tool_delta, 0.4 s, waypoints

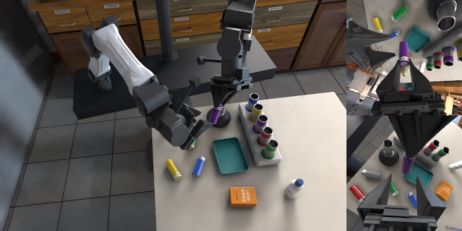R 56 615 442, 60 76 27, 54 -13 -83, 60. L 103 581 474, -2 81 -59, 77 39 51, 24. Camera 768, -5 80 60, 100 7 0

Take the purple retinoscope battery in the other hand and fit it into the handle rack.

R470495445487478499500 L441559469489498515495
